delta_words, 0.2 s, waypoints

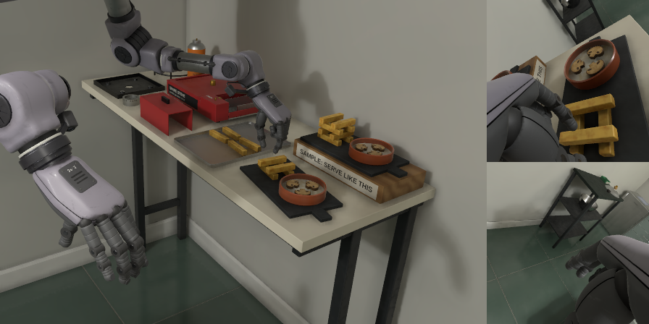R -169 434 595, 0 100 0, 92 0 -40, 96, tips 15 -12 123, 26 105 124, 5 106 125, -16 106 122, -40 102 103. L 104 581 1302, 0 100 0, -81 0 58, 16, tips 15 -25 125, 22 -68 126, 5 -43 73, -11 -41 64, -27 -37 58. Base. Camera 652, 2 44 90, 100 -5 0

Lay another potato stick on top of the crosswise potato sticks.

R left 1 tipaway 0 L left 21 up 2 away 24 ccw 19 open 1t500500500i500500500m500500500r500501502l500500500 B500500500
